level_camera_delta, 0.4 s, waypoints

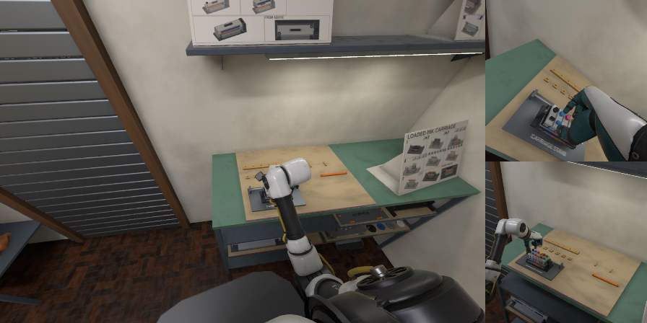R 128 547 425, 0 100 0, -13 0 99, 15, tips 15 26 124, 15 68 126, 6 44 74, -10 40 66, -22 39 59. Base. Camera 665, 0 69 72, 100 0 0

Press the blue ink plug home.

R504513500500499500499t500500500i500499499m500500500r500500500l500500499 B500500500
